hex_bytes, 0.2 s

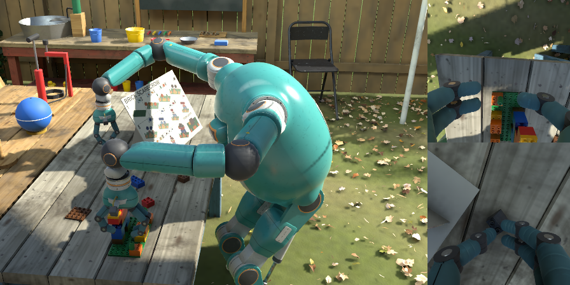R -435 827 1746, 0 100 -1, -95 -1 -31, 6, tips 0 -12 145, 12 11 146, -12 11 147. L -232 747 1013, 1 100 0, -100 1 9, 42, tips 0 31 129, 12 -29 131, -12 -29 131. Base. Camera 887, 0 43 90, 100 0 0

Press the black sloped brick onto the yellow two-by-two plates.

8028008B7800800800F3B800800800800800800800800800800800800800800800A99800800800800800800800800800800800800
